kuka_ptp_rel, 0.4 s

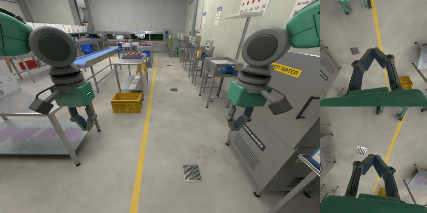R joints 156 22 30 115 -36 -58 43, 427 -221 1184, 0 0 -100, 1 100 0, 0. L joints 144 35 48 114 -52 -71 57, 427 218 1184, 0 0 -100, 1 100 0, 0. Torso joints 403. Base. Head 0 31. Camera 136 0 1430, 85 0 -52, 0 -100 0

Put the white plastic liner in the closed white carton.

R: PTP_REL {A1 0.12, A2 0.03, A3 -0.01, A4 0.14, A5 -0.01, A6 0.03, A7 0.06}
L: PTP_REL {A1 0.10, A2 0.04, A3 0.01, A4 0.14, A5 0.00, A6 0.01, A7 0.08}
SET_base({forward 51.1, left 0.1, turn_left 0.00})
